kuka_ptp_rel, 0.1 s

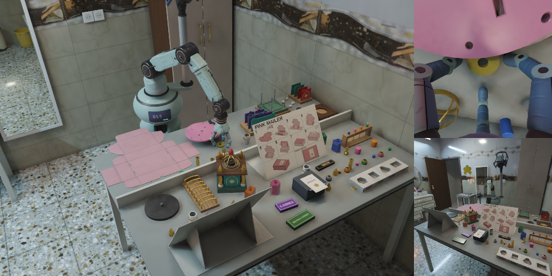R joints -37 52 88 -5 36 -57, 437 340 20, 0 0 -100, -14 99 0, 70, tips 0 -43 147, 37 21 146, -37 22 146. Torso joints 308. Base. Camera 2195 -18 1271, -82 13 -56, 18 98 -4

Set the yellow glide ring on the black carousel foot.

PTP_REL {A1 0.01, A2 0.26, A3 -0.09, A4 -0.02, A5 -0.16, A6 0.02}
GRIP(70.4)
